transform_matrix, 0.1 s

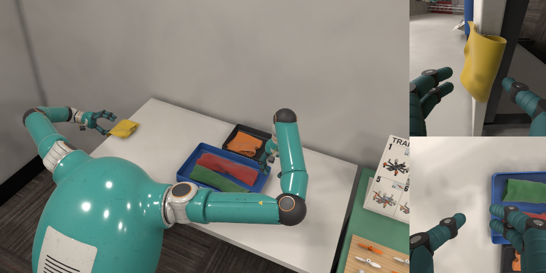R 396 -437 187, -1 0 -100, 1 100 0, 32, tips 0 -25 145, 12 24 147, -12 24 147. L 541 369 1, 20 -98 -7, -1 7 -100, 66, tips 0 42 145, 12 -41 146, -12 -41 147. Base. Camera -632 -590 1163, 71 29 -64, 42 -91 5
right matrix: -1.000 0.007 -0.008 0.396 0.007 1.000 -0.004 -0.437 0.008 -0.004 -1.000 0.187; gripper: 0.032; thumb: 0.000 -0.025 0.145; index: 0.012 0.024 0.147; middle: -0.012 0.024 0.147
left matrix: -0.979 -0.005 0.201 0.541 -0.201 0.068 -0.977 0.369 -0.008 -0.998 -0.068 0.001; gripper: 0.066; thumb: 0.000 0.042 0.145; index: 0.012 -0.041 0.146; middle: -0.012 -0.041 0.147
base: 0.000 0.000 0.000

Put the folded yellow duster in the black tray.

right matrix: -1.000 0.007 -0.008 0.396 0.007 1.000 -0.004 -0.437 0.008 -0.004 -1.000 0.186; gripper: 0.031
left matrix: -0.980 -0.006 0.201 0.542 -0.201 0.070 -0.977 0.359 -0.008 -0.998 -0.070 0.002; thumb: 0.000 0.043 0.145
